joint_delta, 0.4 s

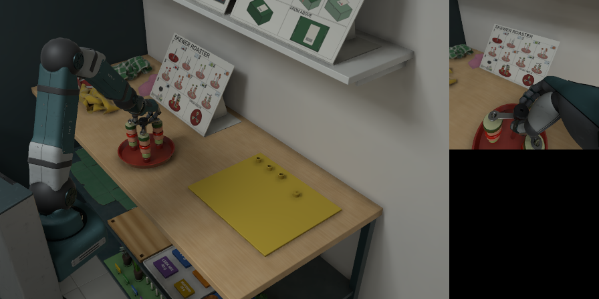R joints -18 18 121 -4 41, 579 204 152, 11 45 -88, 97 -24 0, 40, tips 14 19 124, 21 74 126, 4 75 125. Torso joints 659. Base. Camera -462 -941 1081, 66 49 -57, 60 -80 0

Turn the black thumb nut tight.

R496508458573370499t501501500i500500500m500501500
